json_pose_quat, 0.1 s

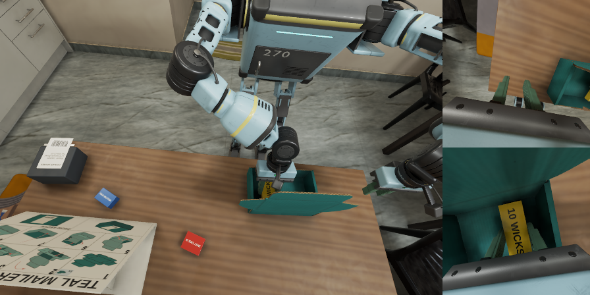R 565 -42 842, 34 2 -94, 7 -100 1, 44. L 561 251 930, 1 1 -100, 1 -100 -1, 30. Base. Camera 782 -209 1497, -48 -1 -87, -10 99 4
{"right": {"position": [0.565, -0.042, 0.842], "rotation": [0.003, -0.985, -0.034, -0.172], "gripper": 0.044}, "left": {"position": [0.561, 0.251, 0.930], "rotation": [0.006, -1.000, -0.007, -0.004], "gripper": 0.030}, "base": [0.000, 0.000, 0.000]}

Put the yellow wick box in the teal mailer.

{"right": {"position": [0.564, -0.042, 0.820], "gripper": 0.055}, "left": {"position": [0.560, 0.251, 0.930]}}
